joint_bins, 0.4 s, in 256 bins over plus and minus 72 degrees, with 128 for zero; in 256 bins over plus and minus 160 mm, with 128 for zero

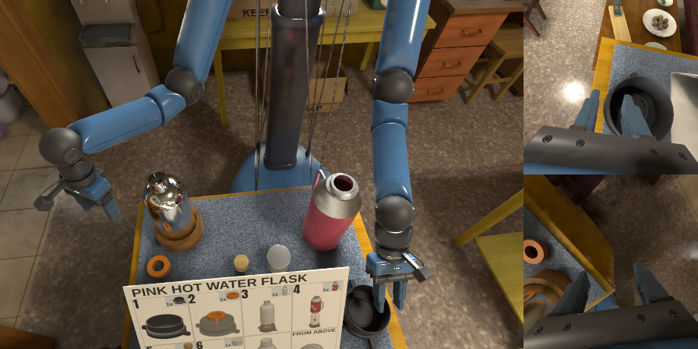R joints 45 28 77 2 -99 163, 467 -591 112, 9 -5 -100, -46 -89 0, 70. L joints -14 34 49 -13 -45 -159, 751 85 67, 64 1 -77, 2 -100 0, 37. Torso joints 711. Base. Camera 873 -241 797, -57 8 -82, 11 99 2

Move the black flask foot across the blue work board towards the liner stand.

128 128 128 128 128 128 190 128 131 118 126 135 130 0 128 128 128 128
